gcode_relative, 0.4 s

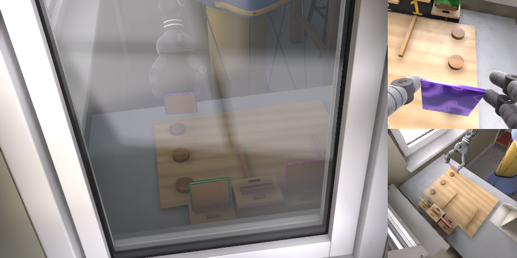R 485 -805 159, 54 -41 -73, -52 -85 9, 95, tips 0 -56 178, 15 63 178, -15 58 179. Base. Camera 1498 -1491 957, -64 46 -61, 63 77 -9

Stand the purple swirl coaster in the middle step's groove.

G91 G1 X89.6 Y-16.4 Z15.5 A-1.0 B-2.0 C0.3 S79.9
